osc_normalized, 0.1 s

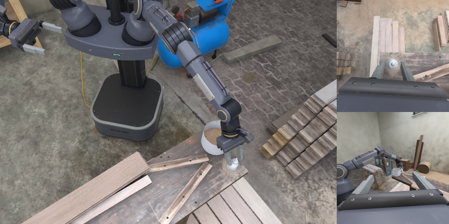R 436 -57 384, 5 100 -7, 100 -5 2, 110. L 603 673 78, 38 33 -87, 65 -76 0, 44. Camera 1061 476 1013, -55 -9 -83, -20 98 3

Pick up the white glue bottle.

[0.000, 0.000, 0.000, 0.000, 0.000, 0.000, -1.00, 0.000, 0.000, 0.000, 0.000, 0.000, 0.000, 0.28]
